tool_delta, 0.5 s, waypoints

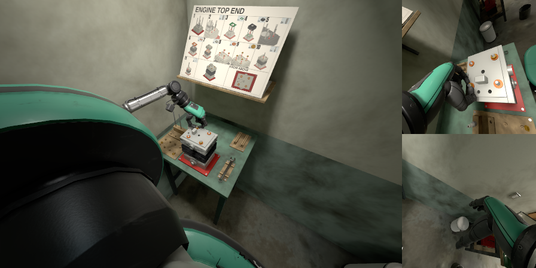R 577 147 -108, 0 100 0, 68 0 73, 96, tips 15 -12 123, 21 106 124, 4 106 125, -13 107 122, -28 104 102. L -21 457 495, 0 100 1, -99 0 15, 3, tips 21 -34 106, 18 -59 109, 6 -45 62, -10 -43 56, -22 -41 51. Base. Head 43 45. Camera 641, 0 71 70, 100 1 0

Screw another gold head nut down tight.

R499501500500500500500 L502497502500500509497t500475483i506525479m500501501r500500500l501501501 B500500500 E501499
